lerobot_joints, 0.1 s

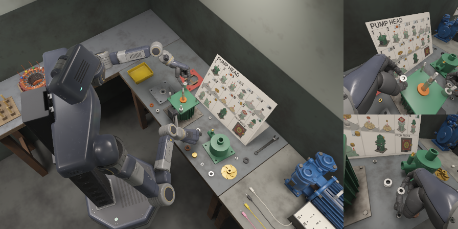R joints 34 38 -98 94 -1 -71 101, 482 -20 40, 13 31 -94, 92 -39 0, 7, tips 18 31 107, 18 61 109, 6 45 63, -10 42 56, -22 42 51. L joints 73 53 -79 92 82 -56 17, 525 220 186, -3 -64 -77, -100 4 0, 5, tips 16 -32 124, 16 -60 126, 7 -45 62, -10 -43 56, -22 -42 51. Torso joints 575. Base. Camera 198 -695 1466, 13 50 -86, 95 -31 -3
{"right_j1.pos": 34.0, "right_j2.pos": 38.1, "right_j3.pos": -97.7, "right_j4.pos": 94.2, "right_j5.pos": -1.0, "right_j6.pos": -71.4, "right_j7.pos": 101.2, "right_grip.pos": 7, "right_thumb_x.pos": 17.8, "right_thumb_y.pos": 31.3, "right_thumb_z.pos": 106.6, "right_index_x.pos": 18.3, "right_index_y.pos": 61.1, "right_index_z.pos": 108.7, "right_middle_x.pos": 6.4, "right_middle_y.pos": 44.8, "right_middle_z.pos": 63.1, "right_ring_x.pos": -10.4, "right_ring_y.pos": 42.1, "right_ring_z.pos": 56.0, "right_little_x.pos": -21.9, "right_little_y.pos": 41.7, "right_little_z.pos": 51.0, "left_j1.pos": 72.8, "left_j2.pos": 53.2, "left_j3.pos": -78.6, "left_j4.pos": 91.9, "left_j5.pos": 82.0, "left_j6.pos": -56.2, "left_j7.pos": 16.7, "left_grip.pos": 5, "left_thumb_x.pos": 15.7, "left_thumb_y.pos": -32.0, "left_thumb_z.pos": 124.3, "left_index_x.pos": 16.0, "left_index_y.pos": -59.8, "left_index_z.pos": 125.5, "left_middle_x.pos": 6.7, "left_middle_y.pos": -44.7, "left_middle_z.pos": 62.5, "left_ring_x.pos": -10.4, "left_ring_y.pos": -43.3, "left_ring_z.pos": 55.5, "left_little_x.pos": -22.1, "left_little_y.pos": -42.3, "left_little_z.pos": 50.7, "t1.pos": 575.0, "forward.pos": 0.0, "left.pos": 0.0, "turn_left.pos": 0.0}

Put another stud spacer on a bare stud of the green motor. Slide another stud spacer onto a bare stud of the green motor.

{"right_j1.pos": 34.0, "right_j2.pos": 38.1, "right_j3.pos": -97.7, "right_j4.pos": 94.3, "right_j5.pos": -1.0, "right_j6.pos": -71.4, "right_j7.pos": 101.2, "right_grip.pos": 0, "right_thumb_x.pos": 18.5, "right_thumb_y.pos": 40.1, "right_thumb_z.pos": 101.8, "right_index_x.pos": 20.0, "right_index_y.pos": 51.2, "right_index_z.pos": 103.6, "right_middle_x.pos": 6.4, "right_middle_y.pos": 44.9, "right_middle_z.pos": 63.1, "right_ring_x.pos": -10.6, "right_ring_y.pos": 42.3, "right_ring_z.pos": 55.6, "right_little_x.pos": -21.3, "right_little_y.pos": 40.8, "right_little_z.pos": 51.7, "left_j1.pos": 73.5, "left_j2.pos": 51.6, "left_j3.pos": -80.8, "left_j4.pos": 90.2, "left_j5.pos": 82.0, "left_j6.pos": -54.1, "left_j7.pos": 13.9, "left_grip.pos": 0, "left_thumb_x.pos": 17.9, "left_thumb_y.pos": -49.0, "left_thumb_z.pos": 119.1, "left_index_x.pos": 18.6, "left_index_y.pos": -42.5, "left_index_z.pos": 119.3, "left_middle_x.pos": 6.7, "left_middle_y.pos": -44.7, "left_middle_z.pos": 62.4, "left_ring_x.pos": -10.6, "left_ring_y.pos": -43.7, "left_ring_z.pos": 55.3, "left_little_x.pos": -21.7, "left_little_y.pos": -42.2, "left_little_z.pos": 50.7, "t1.pos": 575.0, "forward.pos": 0.0, "left.pos": 0.0, "turn_left.pos": 0.0}
